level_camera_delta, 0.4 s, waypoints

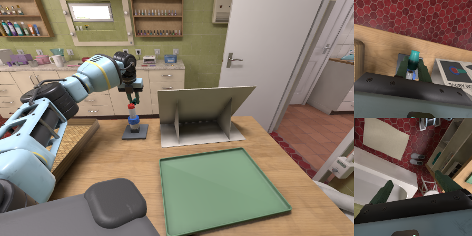R 394 219 -187, 0 100 0, -67 0 74, 110. L -221 322 680, -1 98 21, 100 1 4, 25. Base. Head 48 32. Camera 474, 0 53 85, 100 0 0

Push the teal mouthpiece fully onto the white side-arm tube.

R500500500 L500502498501500500475 B500500500 E499500
